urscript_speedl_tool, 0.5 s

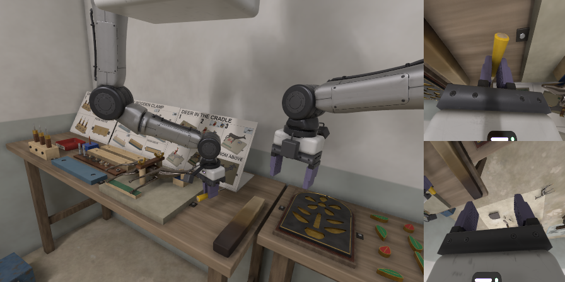R 201 227 472, 0 100 0, 72 0 -69, 70. L 20 405 674, 8 100 1, -62 4 79, 13. Base. Camera 467, 2 31 95, 100 -6 0

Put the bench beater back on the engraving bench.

speedl(in_tool([0.000, 0.000, 0.000, 0.00, 0.00, 0.00]), a=5) # right
rq_move(64) # right
speedl(in_tool([-0.023, -0.056, 0.078, -0.09, 0.05, -0.67]), a=5) # left
rq_move(255) # left
set_base([0.000, 0.000, 0.000])
